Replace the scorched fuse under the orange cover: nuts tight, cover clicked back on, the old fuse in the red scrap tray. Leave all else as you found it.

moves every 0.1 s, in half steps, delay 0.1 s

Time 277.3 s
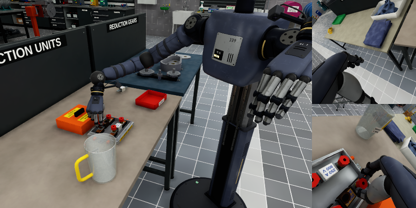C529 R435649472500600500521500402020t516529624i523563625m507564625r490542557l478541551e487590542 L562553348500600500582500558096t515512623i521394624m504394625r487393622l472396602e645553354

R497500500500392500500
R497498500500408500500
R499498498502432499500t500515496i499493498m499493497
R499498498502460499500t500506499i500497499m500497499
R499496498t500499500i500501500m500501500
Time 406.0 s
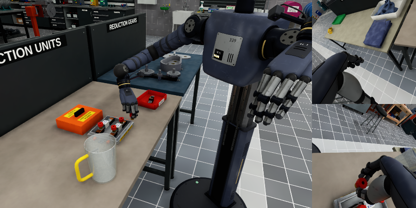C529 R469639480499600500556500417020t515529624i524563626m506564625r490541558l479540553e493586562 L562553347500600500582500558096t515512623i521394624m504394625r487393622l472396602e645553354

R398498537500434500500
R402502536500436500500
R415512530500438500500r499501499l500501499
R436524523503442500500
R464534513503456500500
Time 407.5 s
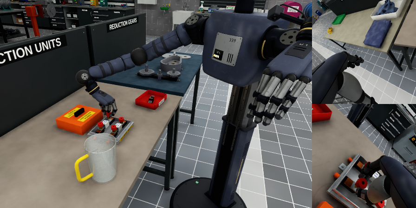C529 R441647490500600500598500479020t515529624i523563626m506564625r490542556l478542551e480583532 L561553347500600500582500558096t515512623i521394624m504394625r487393622l472396602e645553354

R500510500
R500510500
R500510500500504500500
R500506500500522500500
R501502502500546500500
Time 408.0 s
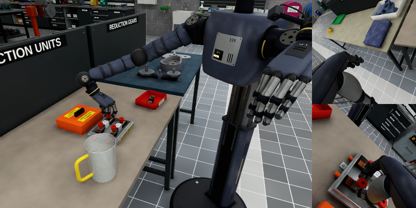C529 R441649490500600500597500476020t515528624i523563625m506563625r490542556l478542551e480584532 L561553347500600500582500558096t515512623i521394624m504394625r487393622l472396602e645553354

R501502502500578500500
R501502502500600500500
R501502502500610500500e550516607
R501502502500614500500
R501502502498612501500
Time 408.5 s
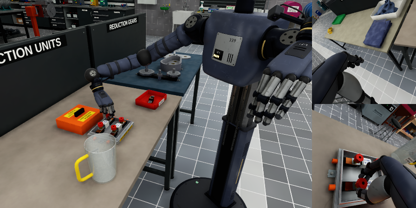C529 R441649490500600501551501414020t514528624i523563625m506564625r490542556l478542551e490588555 L562553347500600500582500558096t515512623i521394624m504394625r487393622l472396602e645554354

R501502502498608501500
R501504502500602500500
R503504500499596498500e548510543
R503502497498592501500e565552515
R503502500498592501500e572576491
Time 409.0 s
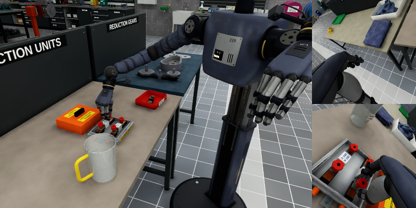C529 R441649490501600501461501408020t514528624i523563625m506564625r490542556l478542551e504591569 L562553347500600500582500558096t515512623i521394624m504394625r487393622l472396602e645554354

R503502500500596500500t504518495i499492497r500501500
R502502499500602500500
R502502499501610502500e556586418
R502502499501614502500
R502502499500614500500
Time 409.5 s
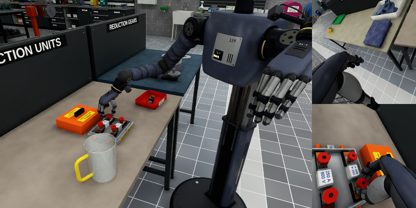C529 R441649490500600500403500476020t514529624i524563625m506564625r490543556l478542551e519612553 L562553348500600500582500558096t515512623i521394624m504394625r487393622l472396602e645554354

R500502500500614500500
R500502500502614499500e499528369
R499500498502614499500
R500500497502610499500e471494383
R502500499503592500500
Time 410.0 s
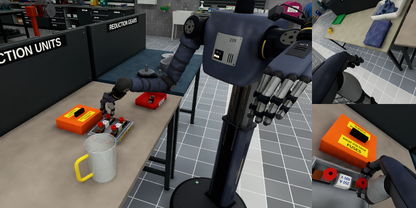C529 R441649490500600499430501571020t515529624i524563625m506564625r490543556l478542551e518618521 L562553347500600500582500558096t515512623i521394624m504394625r487393622l472396602e645554354

R502500499503566500500
R502500499500536500500
hold
R500500500500502500500
hold
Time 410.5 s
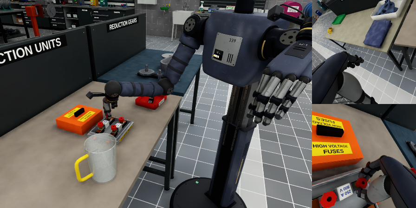C529 R441649490500600500464500593020t515529624i524564625m506564625r490543556l478542551e515616512 L562553347500600500582500558096t515512623i521394624m504394625r487393622l472396602e645554354

Rt502513497i499492498m499494498
Rt501504499i500497499m500498499
R500498500t500499500i500501500m500501500
Rt500498500i500502500m501502500
R500498500500498500500t500497500i499503500m500503500
R500498500500478500500t500496500i500504500m500504500e502504527
R500500500500452500500
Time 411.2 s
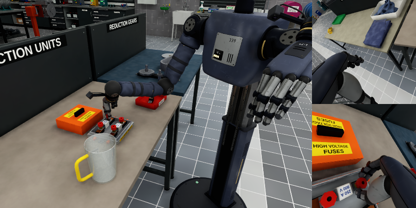C529 R441649490500600500458500591027t515525624i524567625m506568625r490543556l478542551e516617514 L561553347500600500582500558096t515512623i521394624m504394625r487393622l472396602e645554354

R500500503500424500500t500498500i500502500
R500500503500402500500m500501500r500498504l500500503
R501500502500390500500r500499504l501498505e516494626
R501500502500388500500i500501500r500498507l501497504
R500500500499386498500l501498504
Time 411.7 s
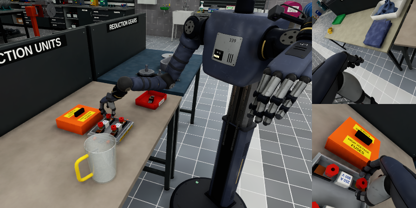C529 R441649490500600501403500526031t515523624i524569625m506570625r490541561l478540555e519616542 L562553347500600500582500558096t515512623i521394624m504394625r487393622l472396602e645554354

R500500500497388500500r500499505l500500503e482442623
R500498500497388500500r500500502l500500503
R500498500497388500500r500500502
R498498501497398500500
R497500503497406500500
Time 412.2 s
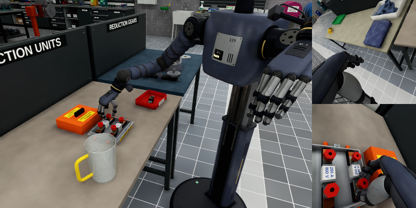C529 R442649490500600501427501431032t515523624i524570625m506570625r490540566l478539559e509597568 L562553348500600500582500558096t515512623i521394624m504394625r487393622l472396602e645554354

R497500503499412498500
R494498502499414498500
R496496501497414500500
R497496500497404500500e454494452
R500498500498394501500
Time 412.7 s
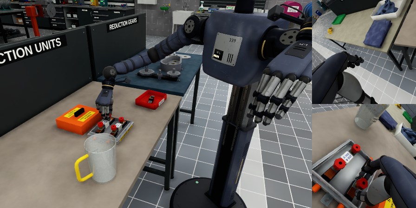C529 R441649490500600501501501400032t515523624i524570625m506570625r490540566l478539559e497589564 L562553347500600500582500558096t515512623i521394624m504394625r487393622l472396602e645554354

R499498498498388501500
R499500498500388500500
R499498498502388499500
R500498500502390499500t500503500i500496500m500496500
R500498500502408499500t500505500i500495500m500495500
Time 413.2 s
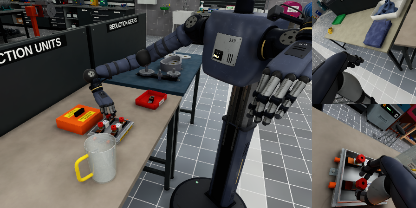C529 R441649490500600499586499449031t515524624i524570625m506569625r490540566l478539559e483586539 L561553347500600500582500558096t515512623i521394624m504394625r487393622l472396602e645554354

R500498500503434500500i500495500m500495500
R501500502501482502500t500504500i500495500m500495500
R501502502501530502500t500499500i500495500m500495500
R500502503500572500500i500494500m500495500
R501502502500598500500t501507499i499498499m500498499e536518588
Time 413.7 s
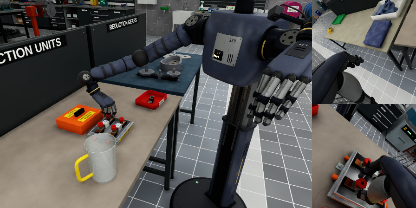C529 R441649490500600500587500450023t515525625i525563626m506562626r490540566l478539559e483587538 L562553347500600500582500558096t515512623i521394624m504394625r487393622l472396602e645554354

R500502503500610500500t502515496i498496498m500496497r500500497l501500498
R500502503500614500500t503521494i498494497m500494496
R500500503500612500500m500493497r500500497l501501497
R501500502500608500500i499491498m499491497r500500497
R503500500500604500500t503517496l501500498
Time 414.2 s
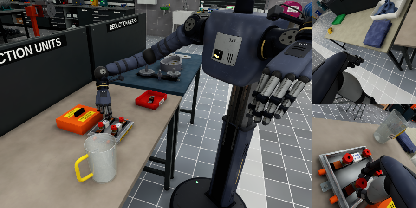C529 R441649490500600501505501400020t515529624i524564625m506563625r490540562l479540556e496589563 L561553347500600500582500558096t515512623i521394624m504394625r487393622l472396602e645554354

R504500499498598501500r500500497l500500498e553514547
R505500496498594501500e570558514
R503502497498596501500r500501497l500500498e576580485
R503502500500600500500
R503502500501606502500t505518495r500501497l500501498e564580440
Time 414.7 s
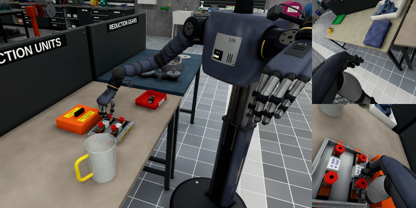C529 R441649490501600500425501433020t514528624i524563626m505563625r490541558l479540553e512601565 L561553348500600500582500558096t515512623i521394624m504394625r487393622l472396602e645554354

R502502499501612502500
R502500499500614500500
R502500499500614500500t504517495i498491497r500501499l500501499
R500502497503614500500
R500500497503614500500e496524369
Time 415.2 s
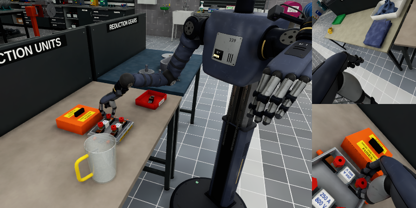C529 R441649490501600499404501529020t515528625i524563626m505562625r490542556l478542551e522618537 L562553347500600500582500558096t515512623i521394624m504394625r487393622l472396602e645553354

R502500496503614500500e478506379
R500500497503608500500
R500500497502588499500e472484411
R500500497500564500500t501512497i499493498m500495498r500501500
R500498497501534502500t500503499i500498499m500498499r500501500
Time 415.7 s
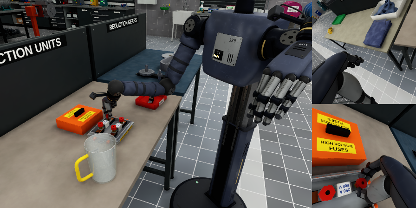C529 R441649490500600499459501591020t515528625i524563626m505563625r490542556l478542551e517617512 L561553347500600500582500558096t515512623i521394624m504394625r487393622l472396602e645553354

Rt500499500i500501500m500501500r500499500
R499498498500502500500t501497500i500502500m500502500r500499500
Rt501497500i500503500m500503500
Rt501496500i500505500m500504500
Rt500497500m500505500r500498503l500500503
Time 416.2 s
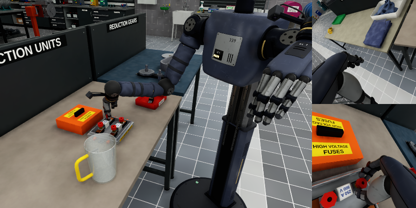C529 R441649490500600500464500593028t516525625i524568626m505567626r490542556l478542551e516616511 L562553347500600500582500558096t515512623i521394624m504394625r487393622l472396602e645553354

Rm501504500r500499506l500499504
R501500502500496500500m501502500l501497504
R501500502500476500500r500500503l501498504
R501500502500450500500t499500500r500500502l500500503
R500500503500420500500r500500502l500500503
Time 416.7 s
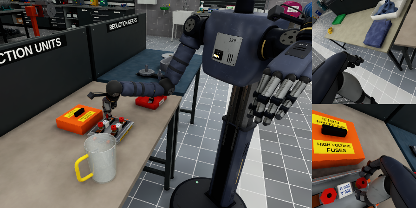C529 R441649490500600500447500585033t515523625i524570626m506571626r490540562l479539557e518618516 L561553347500600500582500558096t515512623i521394624m504394625r487393622l472396602e645553354

R501500502500398500500e521508614
R501500502500390500500r500500502
R500500500500388500500r500500502l501500501
R500500500498386501500e494462629
R500500500497386500500l500500501
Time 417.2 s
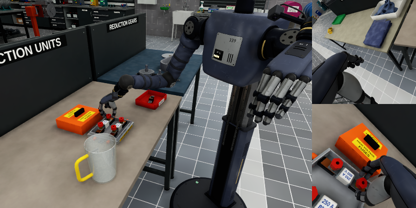C529 R441649490500600501400500503033t515523625i524570626m506571626r490540565l479539559e520615547 L562553347500600500582500558096t515512623i521394624m504394625r487393622l472396602e645554354

R500500500497388500500
R500498500497390500500
R500498500497396500500
R497498503497404500500
R496498501497406500500e435430519
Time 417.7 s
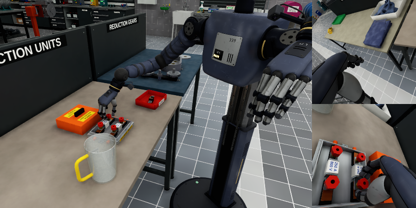C529 R442649490500600501442501418033t515523625i524570626m506571626r490540566l478539560e507595568 L562553348500600500582500558096t515512623i521394624m504394625r487393622l472396602e645554354

R496498501499406498500e434440496
R495498504499402498500
R497498503497398500500
R500498497497394500500
R499498498500390500500
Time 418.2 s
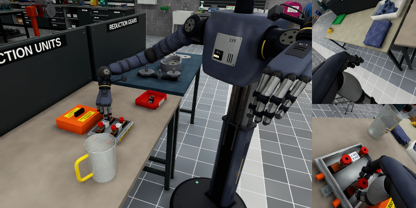C529 R441649490500600500530500404033t515523625i524570626m506571626r490540566l478539560e493589558 L561553347500600500582500558096t515512623i521394624m504394625r487393622l472396602e645554354

R499498498500388500500
R499498498500388500500
R499498498502396499500t500506500i500493500m500494500
R498498501503416500500
R498498501503452500500i500493500m500494500
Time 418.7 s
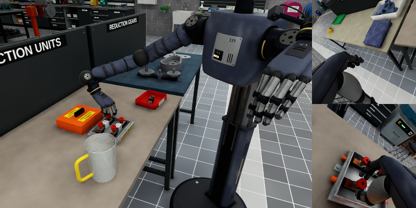C529 R441649490500600499595500468025t515526625i524565626m506566626r490540566l478539560e481585534 L561553347500600500582500558096t515512623i521394624m504394625r487393622l472396602e645554354

R498498501503502500500t500499500i500493500m500494500
R501500502501548502500i500498499m500494499
R501500502500584500500t500502499i499497499m500499499e528516579
R500500503500604500500t501510498i499495498m500498498l500500499
R497500503500612500500t502517496i499493498m500496498r500500497l501500497
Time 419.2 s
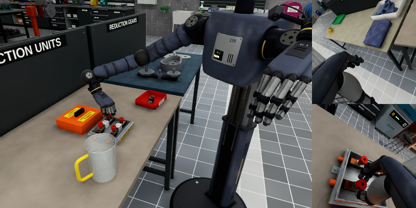C529 R441649490500600500570500429022t514525625i524562626m506563625r490540566l478539560e485587546 L562553347500600500582500558096t515512623i521394624m504394625r487393622l472396602e645554354

R500500503500614500500t503521494i498490497m499492497
R501500502500612500500t503519495m499491497
R501500502500608500500r500500497l501500498
R501500502498602501500l500500498e547494565
R503500500498596501500r500500497l500500498e557526536
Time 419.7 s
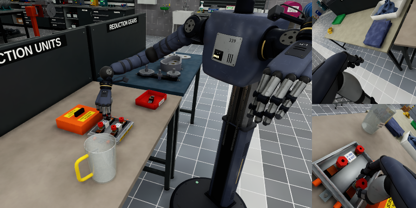C529 R441649490501600501479501402020t514528624i524562626m506563625r491540561l479539556e499588568 L561553347500600500582500558096t515512623i521394624m504394625r487393622l472396602e645554354

R503500497498594501500r499500497l500500498e572566501
R503500500500594500500e571578479
R503500500501598502500t504518495r500501497l500501498
R502500499501606502500
R502500499501612502500
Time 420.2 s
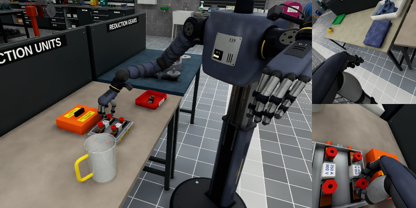C529 R441649490501600500411500454020t514528624i524562626m506563626r490541558l479540553e516606561 L561553347500600500582500558096t515512623i521394624m504394625r487393622l472396602e645554354

R502500499501614502500m500491496r499501499l500501498
R502500499500616500500
R502500499502616499500
R502500499503614500500r500502499
R502500499503614500500e477502380
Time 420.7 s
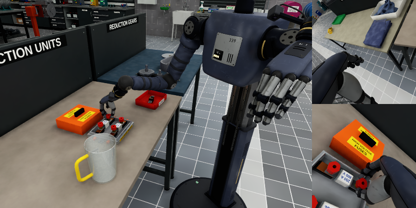C529 R441650490500600499416501554020t515528624i524562626m506562625r490542556l478541551e521619529 L561553347500600500582500558096t515512623i521394624m504394625r487393622l472396602e645554354

R503498497502604499500
R503498497502582499500
R502498496501554502500t501510497i499494498m500495498
R500496497501526502500t500501500i500499500m500499500
Rt500498500i500501500m500501500
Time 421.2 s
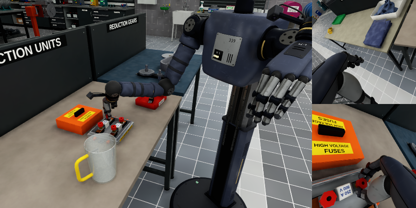C529 R441649490500600500464500593021t515528624i524563626m506564626r490543556l478541551e516617511 L561553347500600500582500558096t515512623i521394624m504394625r487393622l472396602e645554354

Rt500497500i500502500m500502500
Rt500496500i500503500m500503500
Rt500495500i499507499m500505499r500499502l500499501
Rt500498500m500505499r500498504l500499503
Ri500503500r500497505l501497504
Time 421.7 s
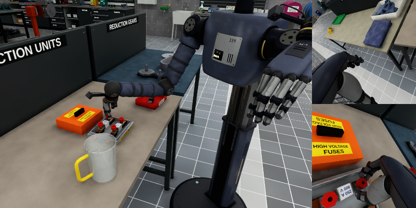C529 R441649490500600500464500593033t515522624i523570625m506569625r490542558l478540552e516617511 L562553347500600500582500558096t515512623i521394624m504394625r487393622l472396602e645554354

R501500502500490500500m501501500r500499506l501499506
R501500502500468500500i500499500l500500504e507508539
R501500502500440500500r500501503l500500502
R500500503500412500500r500500502l500500502
R501500502500396500500r500500502
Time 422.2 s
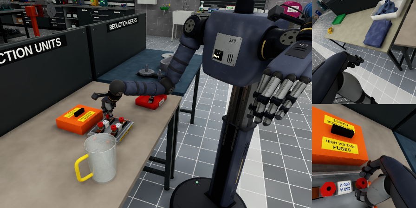C529 R441649490500600500430500571033t515523624i523570625m507571625r490541564l478539558e519619523 L561553347500600500582500558096t515512623i521394624m504394625r487393622l472396602e645554354

R501500502500388500500l501500502e513488626
R500500500500388500500r500499501
R500500500497388500500
R500500500497388500500
R498498501497388500500
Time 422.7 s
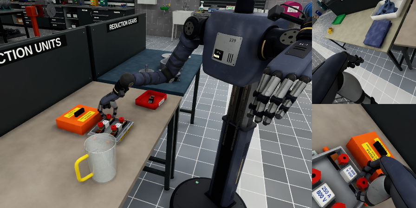C529 R442649490500600501403501476033t515523624i523570625m507570625r490540566l479539560e518611555 L562553347500600500582500558096t515512623i521394624m504394625r487393622l472396602e645554354

R498498501497392500500
R498498501497400500500
R497498500497408500500
R496498501499410498500e435430513
R496498501499410498500e434442493
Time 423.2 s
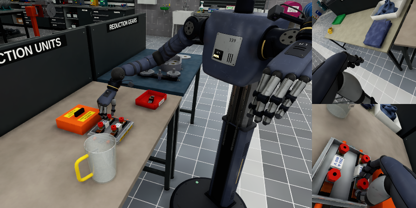C529 R442650490500600501460501408033t515523624i523570625m507570625r490540566l479539560e503591569 L562553347500600500582500558096t515512623i521394624m504394625r487393622l472396602e645553354

R494498505497406500500
R497498503497398500500
R499498498497392500500
R497498497500390500500
R499498498500388500500
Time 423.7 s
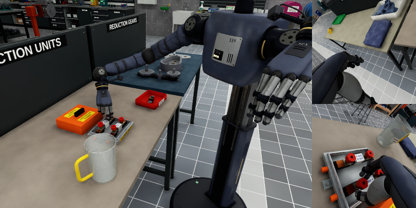C529 R441650490500600500550500414033t515523624i523570625m507570625r490540566l479539560e489588553 L561553348500600500582500558096t515512623i521394624m504394625r487393622l472396602e645554354

R499498498500388500500
R500498500503398500500t500505500i500495500m500495500
R500498500503420500500
R498498501503458500500t500505500i500495500m500495500
R498500501503506500500t500499500i500494500m500495500
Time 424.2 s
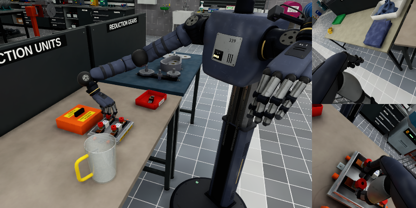C529 R441649490500600500596500473025t515526625i523565626m507566625r490540566l479539560e480584532 L561553347500600500582500558096t515512623i521394624m504394625r487393622l472396602e645554354

R501500502500552500500t500499500i500495500m500495500
R501500502500586500500i500499500m500495500e531516579
R500500503500606500500t501509498i500498499m500499499
R498502504500612500500t502516496i499496498m499497498r500500497l500500498
R500502503500612500500t502521494i499492497m499494496
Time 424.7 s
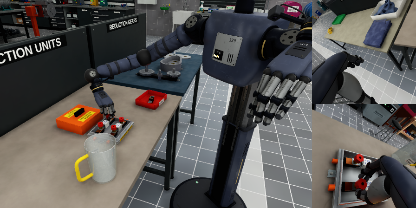C529 R441649490500600500552500415021t514527624i524563625m507564625r490540565l479539559e489588551 L561553347500600500582500558096t515512623i521394624m504394625r487393622l472396602e645554354

R501500502500610500500t503518495m499492497r500500497l501500497
R501500502500608500500r500500497l501501497e546484584
R502500499500602500500i499491498r500500497e545494562
R503500497498594501500r500500497l500500498e557530533
R503500497500592503500r500500497l500500498e572568501
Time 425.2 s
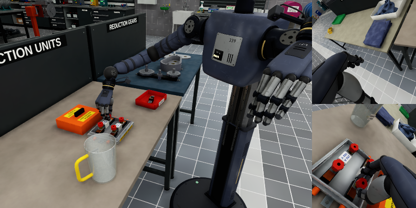C529 R441649490501600500461501408020t514528624i524563625m506563625r490540560l479540555e502590569 L561553347500600500582500558096t515512623i521394624m504394625r487393622l472396602e645554354

R503500497501594502500e571578479
R502500499500600500500r500501498l500501498
R502500499501608502500
R502500499501612502500
R502500499501614502500i498491497r499501499l500501499
